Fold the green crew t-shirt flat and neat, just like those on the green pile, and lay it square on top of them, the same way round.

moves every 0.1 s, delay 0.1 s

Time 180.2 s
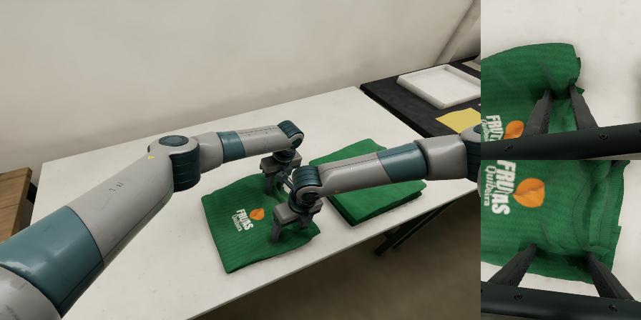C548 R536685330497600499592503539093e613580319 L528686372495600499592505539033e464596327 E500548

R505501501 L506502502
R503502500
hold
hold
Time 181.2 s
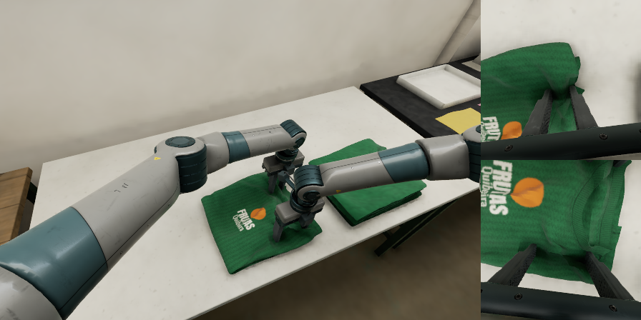C548 R537686330499600500592501539093e612580319 L530686373496600499592504539033e465596327 E500548

hold
R500502499
R500503499 L499503499
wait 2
L499503498
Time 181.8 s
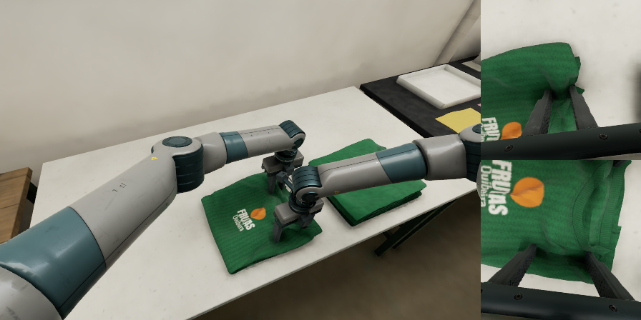C548 R537686330500600500592500539093e612580319 L530686373496600500592503539033e465596327 E500548

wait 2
R500503499500500500531 L499503498499500500531
R502503500 L501503499
R505503501 L504503501
R507502502 L507503502
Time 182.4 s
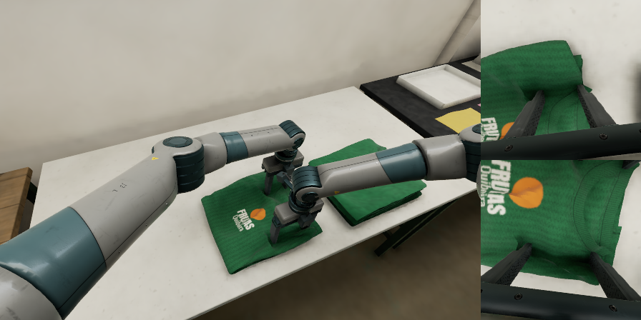C548 R537686330500600500592500539123e612580319 L530686373496600499592504539063e466596326 E500548

R508502503 L508504502
L506504501
R504503501
L500503499
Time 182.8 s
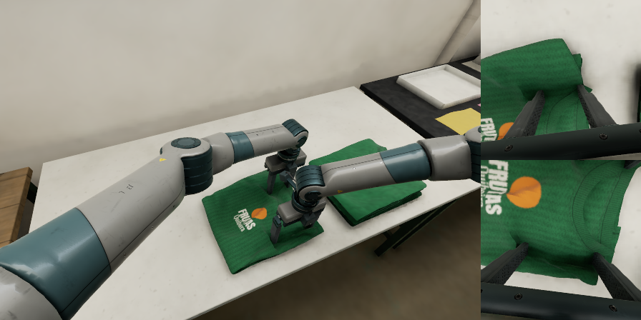C548 R539686331499600500592501539124e614580318 L533686375496600499592504539063e470596325 E500548

hold
hold
R502498500 L499501498
R501493500 L499498498
R501486500 L499493498
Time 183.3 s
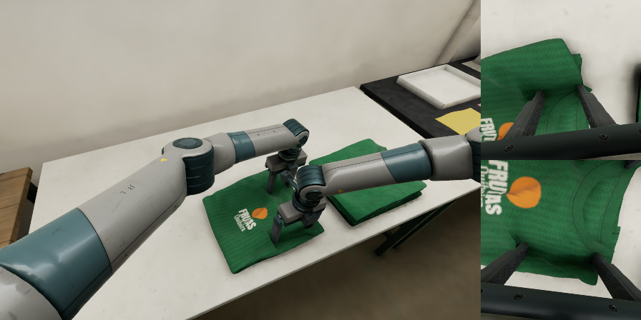C548 R540685331499600500592501539124e614579318 L533686374496600499592504539063e470595325 E500548

R500479500 L499489498
R499477499 L499485498
R500478499 L498483498
R503481501500500500500 L499482499
